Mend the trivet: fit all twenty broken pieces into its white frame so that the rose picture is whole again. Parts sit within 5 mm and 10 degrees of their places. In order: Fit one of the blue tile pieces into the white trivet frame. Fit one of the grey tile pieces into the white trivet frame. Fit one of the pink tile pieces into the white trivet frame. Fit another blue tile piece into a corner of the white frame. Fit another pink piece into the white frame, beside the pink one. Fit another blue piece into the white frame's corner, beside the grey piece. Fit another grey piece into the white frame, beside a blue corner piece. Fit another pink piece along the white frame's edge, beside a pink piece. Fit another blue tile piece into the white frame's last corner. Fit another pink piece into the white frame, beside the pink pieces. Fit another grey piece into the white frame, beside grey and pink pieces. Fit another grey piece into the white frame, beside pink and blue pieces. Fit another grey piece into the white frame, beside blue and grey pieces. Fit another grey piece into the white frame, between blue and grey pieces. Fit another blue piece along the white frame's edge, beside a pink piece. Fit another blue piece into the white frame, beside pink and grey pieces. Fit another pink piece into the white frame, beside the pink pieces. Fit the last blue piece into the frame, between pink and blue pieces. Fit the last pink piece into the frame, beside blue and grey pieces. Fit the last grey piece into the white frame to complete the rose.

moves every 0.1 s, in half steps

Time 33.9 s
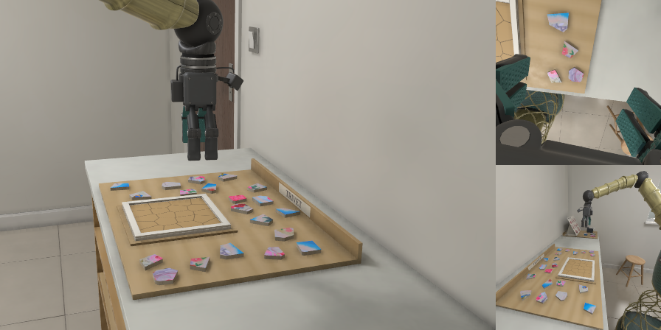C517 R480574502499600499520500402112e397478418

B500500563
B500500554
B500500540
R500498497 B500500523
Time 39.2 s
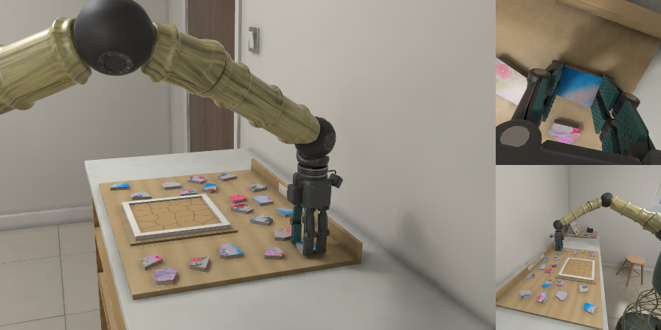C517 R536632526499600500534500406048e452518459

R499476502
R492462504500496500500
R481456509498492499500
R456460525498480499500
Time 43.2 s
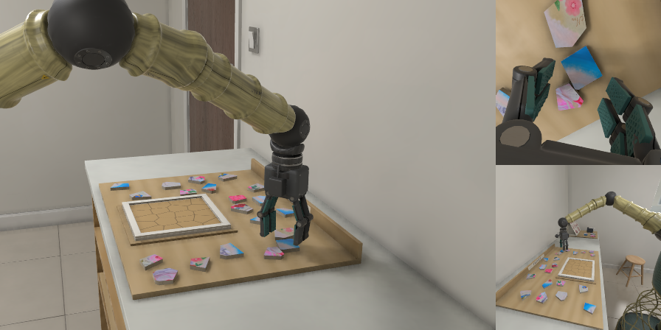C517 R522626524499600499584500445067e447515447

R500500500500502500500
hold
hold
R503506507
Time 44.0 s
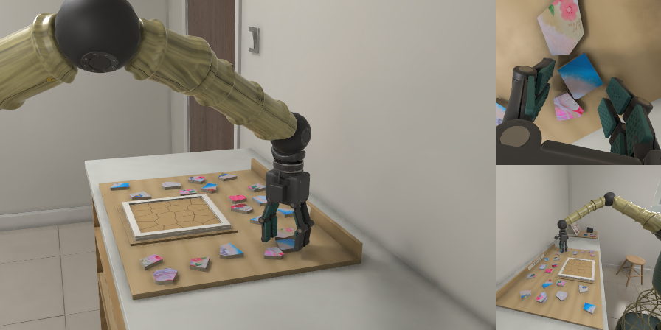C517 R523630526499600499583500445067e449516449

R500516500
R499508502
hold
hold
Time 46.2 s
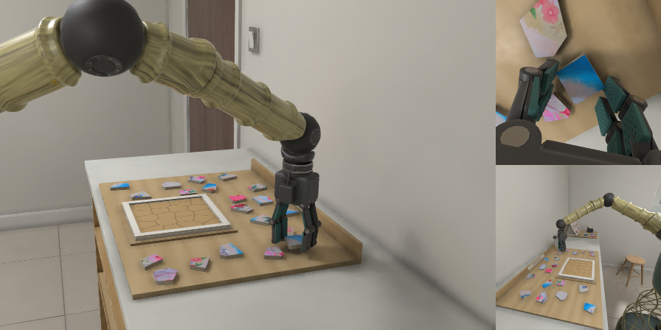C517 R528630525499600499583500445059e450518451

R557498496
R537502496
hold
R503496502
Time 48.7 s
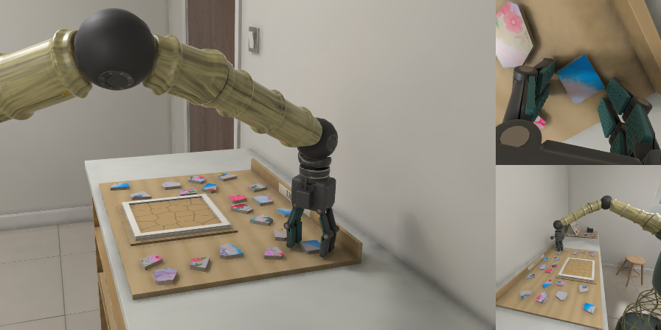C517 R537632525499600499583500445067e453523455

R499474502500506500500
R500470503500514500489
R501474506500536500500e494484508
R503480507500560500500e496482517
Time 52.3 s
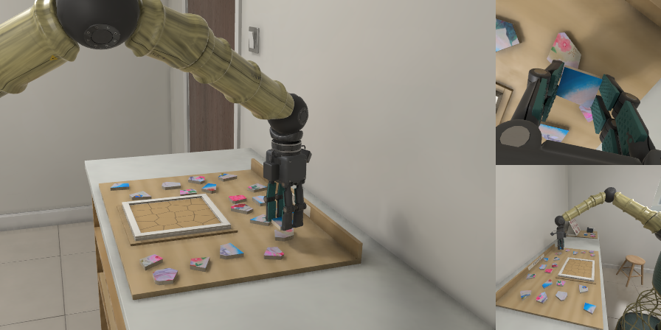C517 R520621536500600499558499418048e447509458

R378500563499444502500e482472495
R378500563499444502500e486474500
R376500565500444503500e488478504
R376500565500444503500e490480510
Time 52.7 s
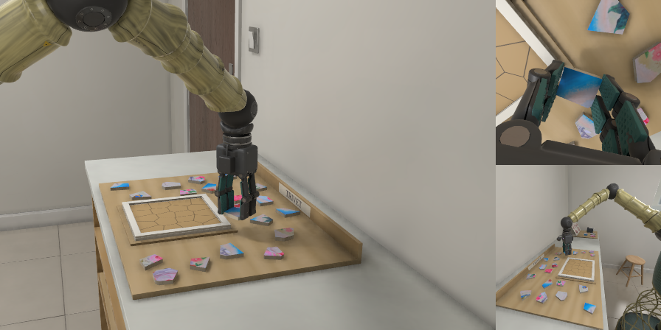C517 R493621549500600499586499448048e443503458

R376500565502444501500e493484517
R376500565500444500500e495484521
R378504563499444502500e498488530
R378506566500444503500e502490538
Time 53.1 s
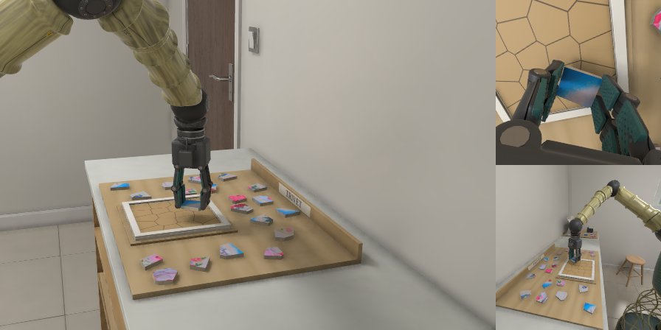C517 R467622562501600499599499487048e442498463

R378508566500444503500e503492544
R379512561500446503500e505496552
R389514557500450503500e505500555
R404512550502456501500e505500552
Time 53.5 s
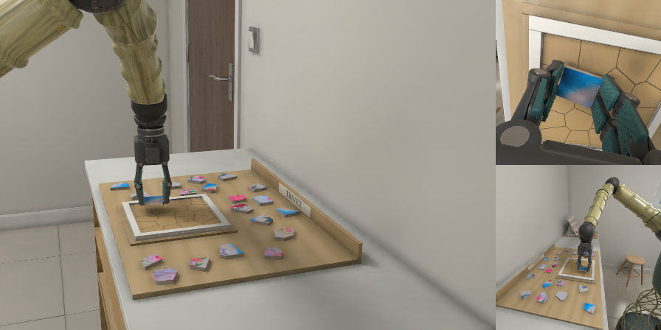C517 R442624574500600499597500526048e442497474

R434510534502470501500e505504538
R465508519500484500500e504506522
R487504508e503506510
Re502502501
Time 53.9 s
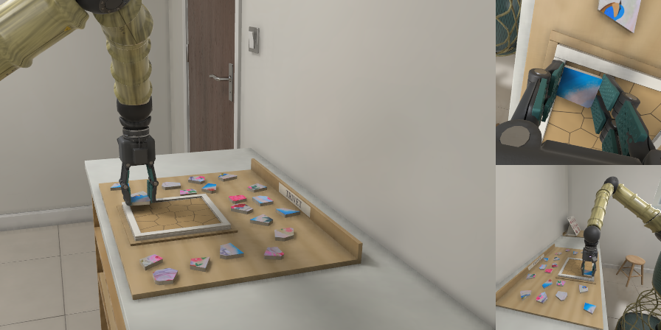C517 R435625577500600499593500536048e442497480

hold
hold
R499504502
R500508503502498501500
R500510503
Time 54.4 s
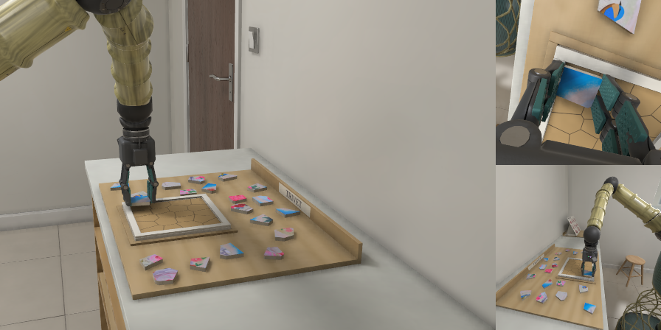C517 R435626578500600499593500536048e443498480

R500512500500500500500
R500510500
R499506502
hold
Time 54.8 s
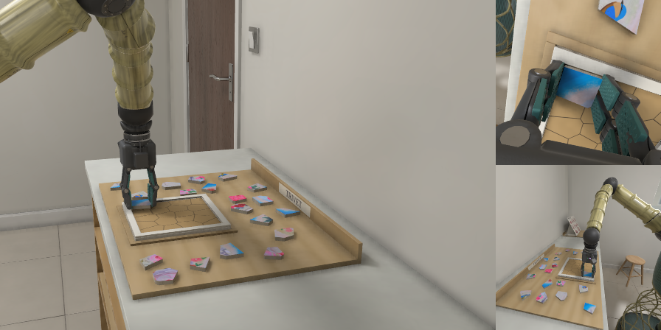C517 R435628578500600499593500537048e444498481

hold
R500500500
hold
R500500500500500500510
R498500499500500500504
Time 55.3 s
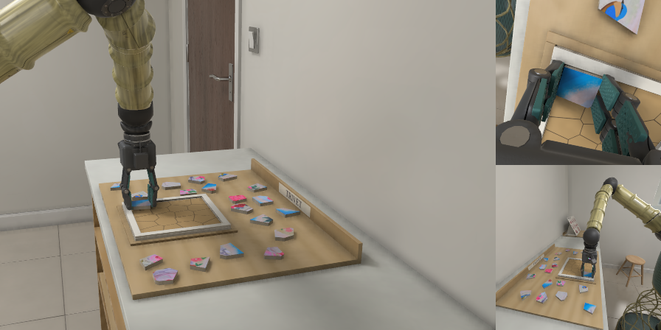C517 R435628578500600499593500537051e444498481

hold
hold
hold
hold
R499490502
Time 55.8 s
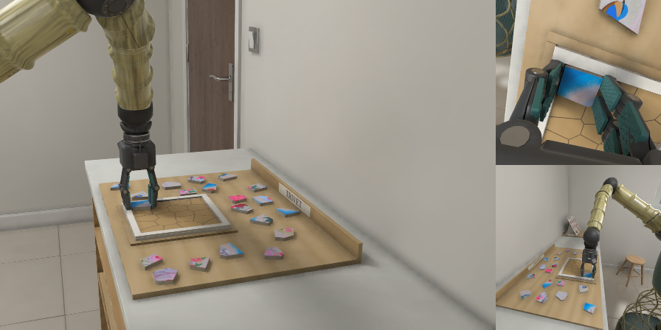C517 R435628578500600499593500536052e444498481

R500482503
R499476509500498500500
R496474519500494500500
R490480549500486500500
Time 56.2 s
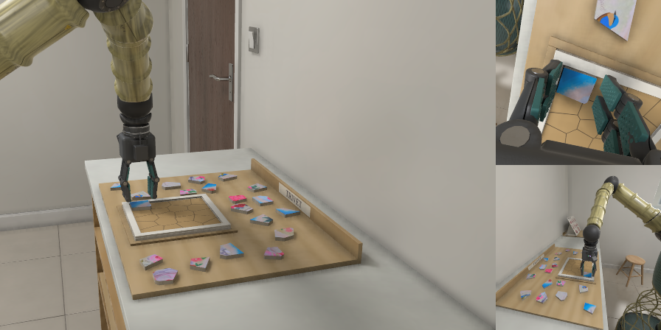C517 R435623581500600500592500539052e442497481

R484492579500478500500e508514565
R479504595499472502500e515526584
R481512594500474500500e512528584
R487512567500482500500
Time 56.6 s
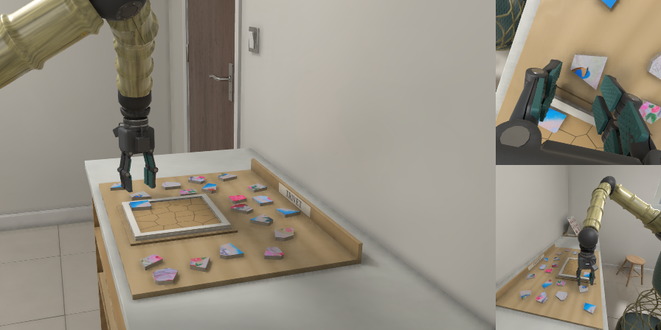C517 R431624600500600499583501556052e444501497

R492508536500488500500
R497502515
hold
R500500500
hold
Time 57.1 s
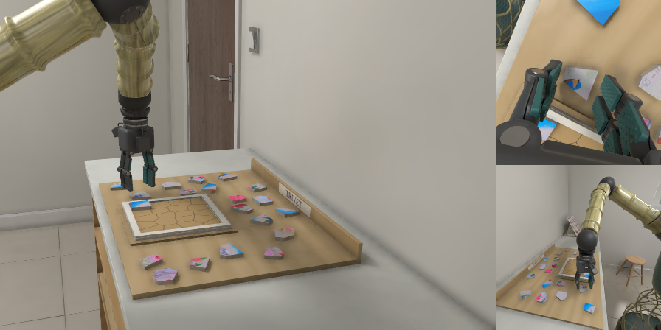C517 R430625603499600499581501559052e444502502

hold
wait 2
R501500498
hold
hold
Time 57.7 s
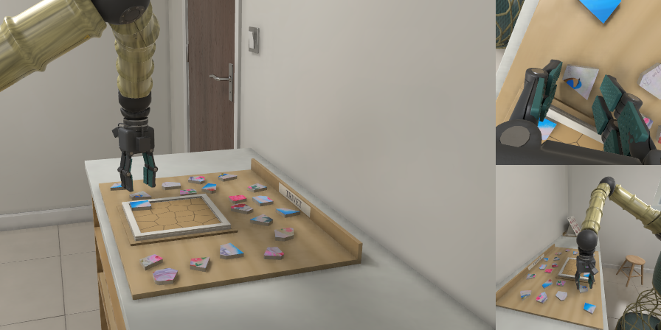C517 R430625602499600499581501559052e444502502

hold
R499506502501500498500
R499514502
R499522502
R500526500
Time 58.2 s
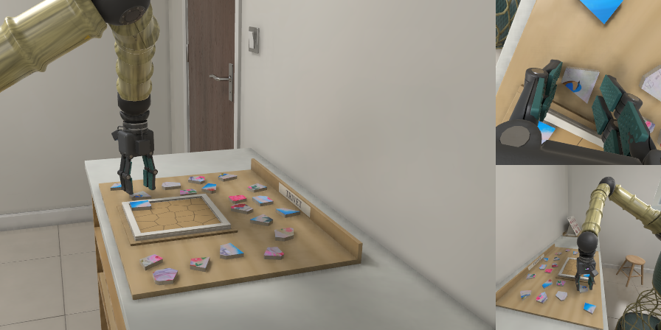C517 R430628603500600499581500559052e444503504

R500522500
R500516500
R500508500
hold
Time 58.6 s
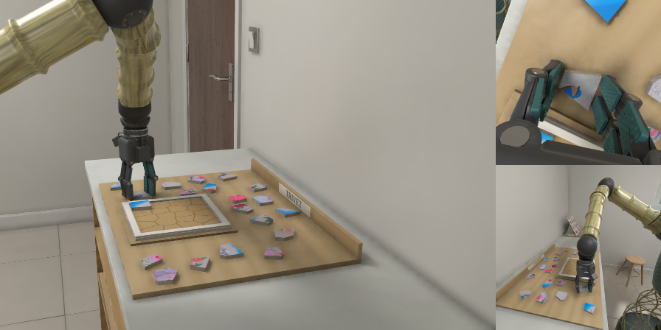C517 R430631603500600499581500559052e445504505

hold
R500500500500500500490
Re505508496
hold
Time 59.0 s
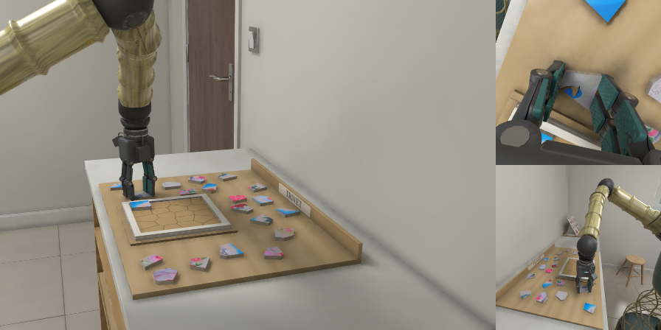C517 R430631603500600499581500559045e445505505

hold
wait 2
R498490499
R500478500
R505464496
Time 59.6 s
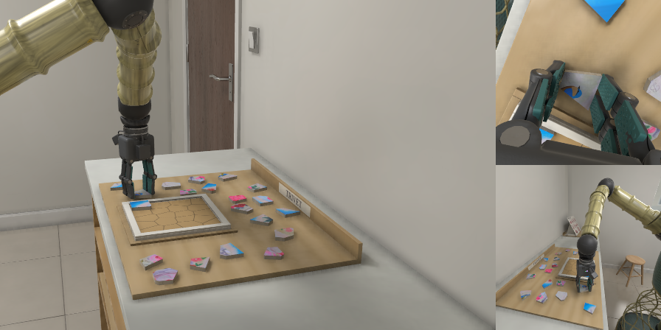C517 R430630602500600499581500559045e445504504

R515458489500502500500
R541460470500508500500e500490448
R567470449500514500500e506498429
R593488431499518502500e510508419
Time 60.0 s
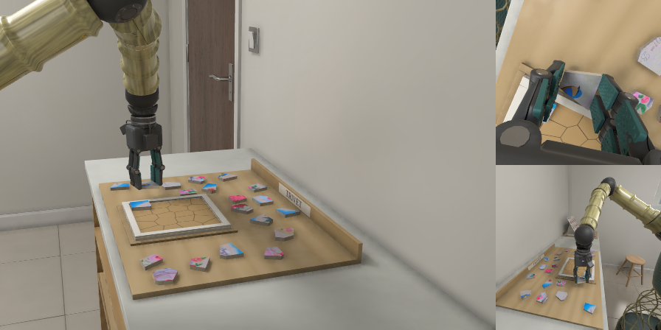C517 R439621597500600500584500554045e445502493

R606500423499520502500e511514418
R610508421500520500500e510518419
R610510421500520497500e507518427
R599514425498520499500e506520439
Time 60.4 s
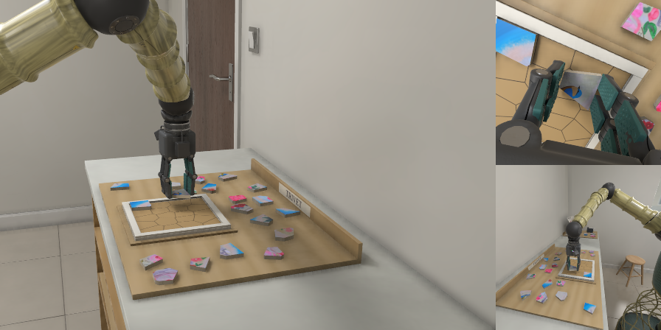C517 R462622580499600500591501541045e448506476

R586514436498518499500e506520450
R559510458498510499500
R531504477498504499500
R510500492500502497500
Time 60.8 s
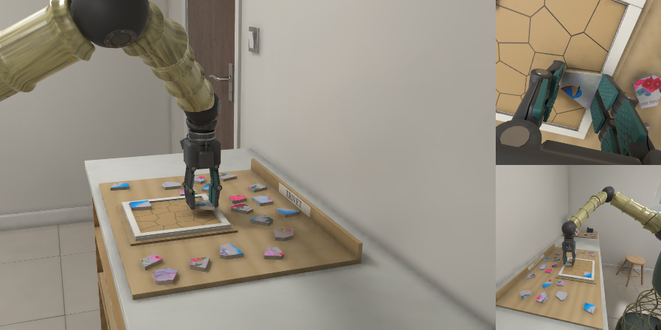C517 R475625570499600499594501533045e449509468

hold
R499500502
hold
hold
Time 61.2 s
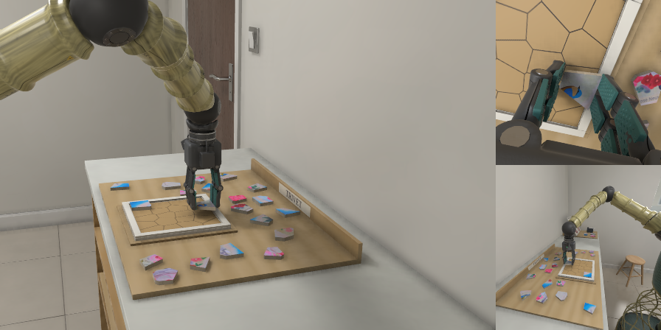C517 R476625570500600499595500532045e449509468

hold
hold
R499500502
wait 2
R499498502
hold
R499500502
R500506500
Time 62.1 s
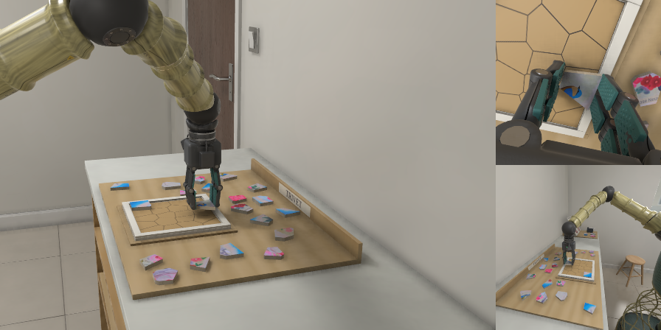C517 R476625570500600499595500532045e449509468

R500510500
R500512500
R498512499
R498510499
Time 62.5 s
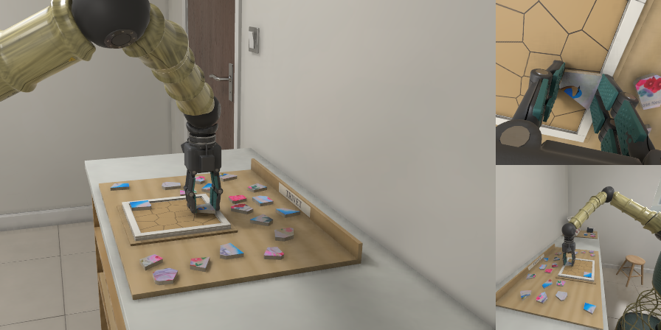C517 R476627570500600499595500532045e449510469

hold
hold
R499500502
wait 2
R500500500500500500510
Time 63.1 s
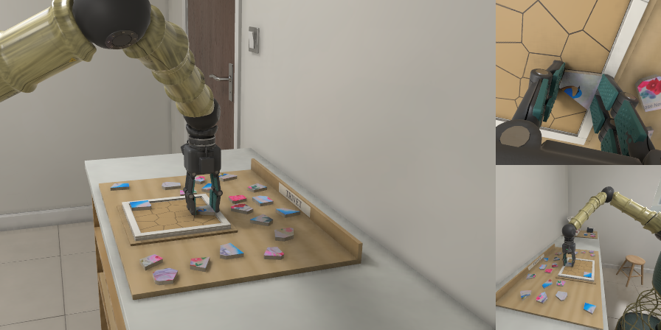C517 R475628570500600499595500532045e449510469

R500500500500500500505
hold
hold
hold
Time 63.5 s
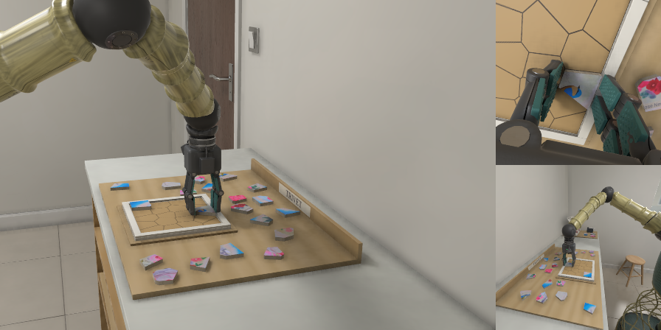C517 R476628570500600499595500532051e449510469

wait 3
R500490500
R500480500
R503472495500502500500
R510468485500506500497e493492478
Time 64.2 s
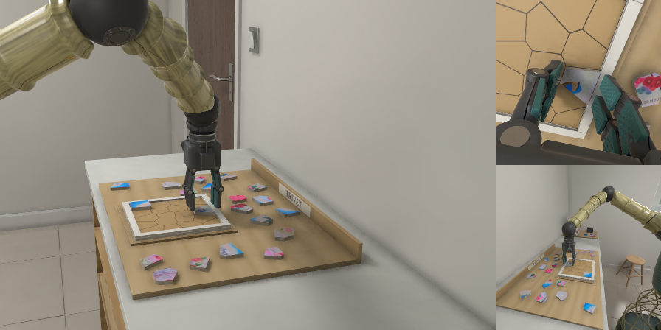C517 R476625570500600499595500532050e448508468

R529470462500512500500e492496460
R549478437500520500500e491500447
R567490415500528500500e489506439
R577496405500532500500e489510436
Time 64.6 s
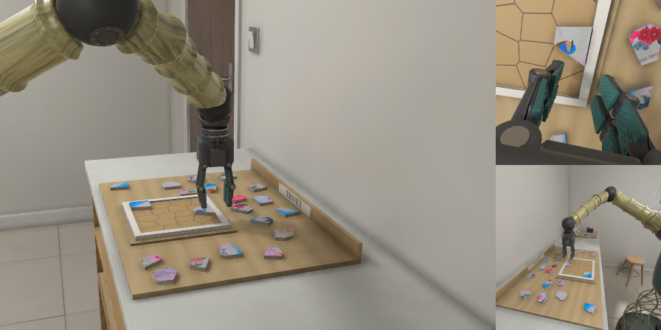C517 R486620558500600499598500518047e447508457

R580502400500532500500e490516437
R579506401500532500500e493518444
R580510400500534500500e494520449
R579514401498534499500e494520457
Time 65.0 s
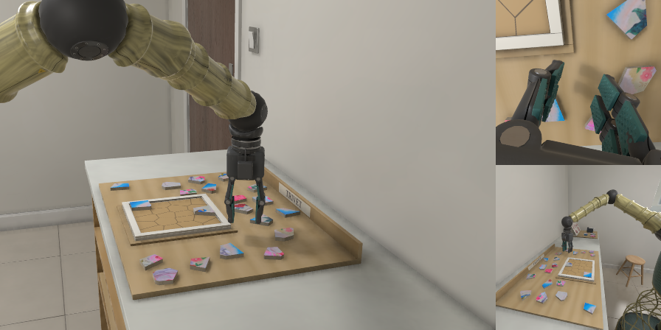C517 R503621536499600500600501494047e445512444

R573514410498530499500e496522463
R562514422498526499500e500520473
R541510448498516499500
R521508473498508499500
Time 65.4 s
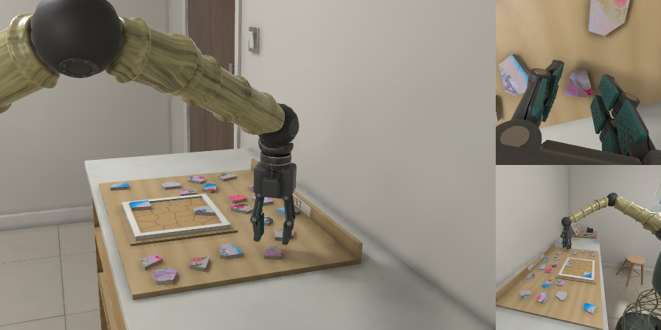C517 R517625520499600500597501475047e445516438

R507502493
hold
R499498502
hold
R500500500
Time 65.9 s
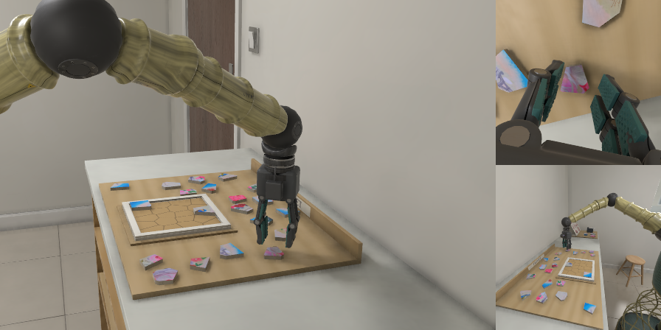C517 R518625519499600499597500474047e445516438

R499506502500498500500
R497514500500496500500
R497524500500496500500
R500528500
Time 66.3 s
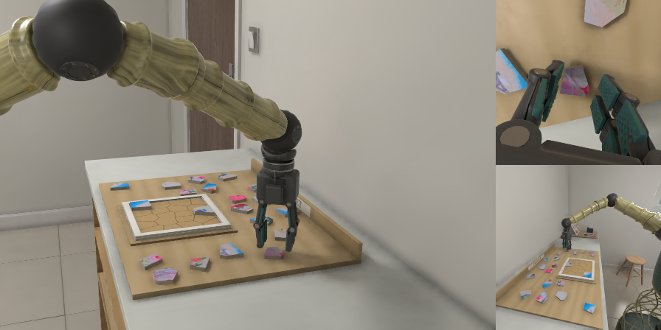C517 R518628519499600499597500476047e445518438

R499524502
R499514502
R499506502
hold
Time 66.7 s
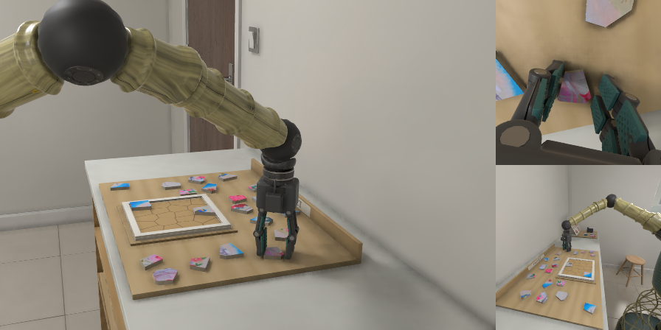C517 R518632519499600499597500476048e446519439

hold
R500498500500500500490
hold
hold
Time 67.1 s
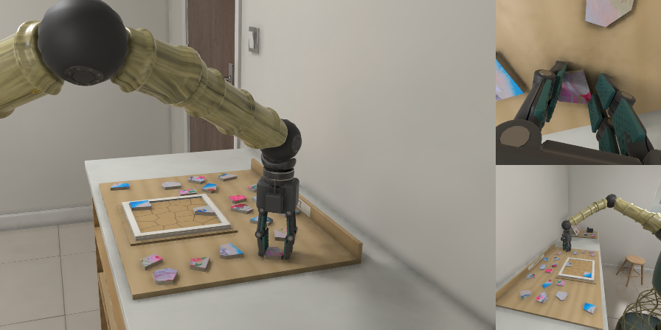C517 R518632519499600499597500476040e446519439

hold
hold
R497500500500500500497
hold
hold
R500500500
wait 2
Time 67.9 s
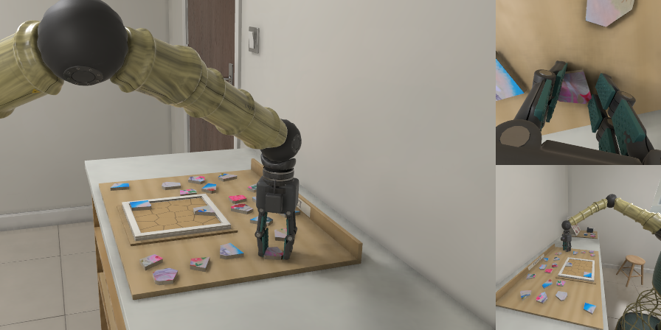C517 R518632519499600499597500476040e446519439

R500488500
R499476502e494496491
R494462505500496500500
R484456513500488500500
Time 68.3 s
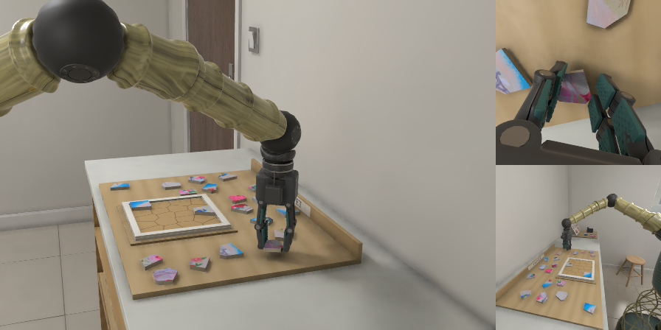C517 R517626519499600499598501478040e445518438

R461460531500468500500
R434470549500448500500
R414484564500430500500e494490501
R401494575500420500500e501498506
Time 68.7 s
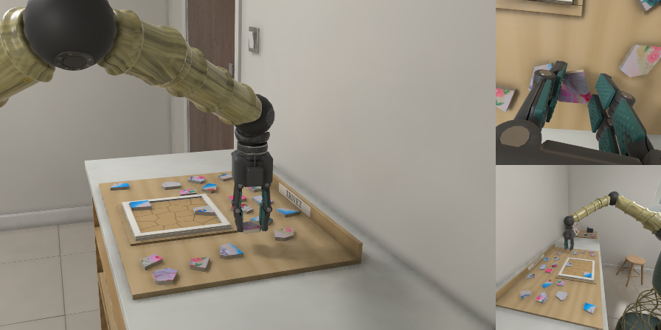C517 R502621530500600499598500520040e443514437

R399500578500416500500e505498513
R398500580500416500500e508496523
R395502580499416502500e511498530
R396506578499416502500e515502538
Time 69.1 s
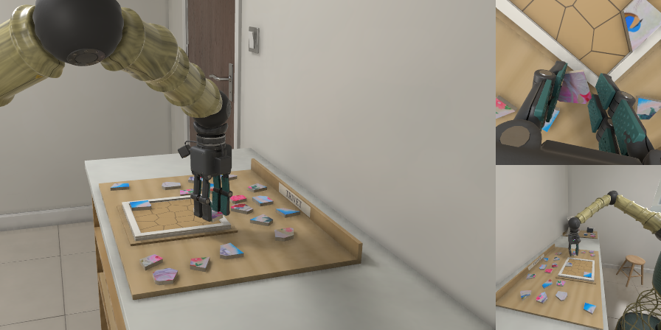C517 R480621547500600499567501574040e444513442

R396510578500416503500e517504541
R397512577500416503500e519504550
R406512571502424501500e518504551
R419512563502434501500e517506549
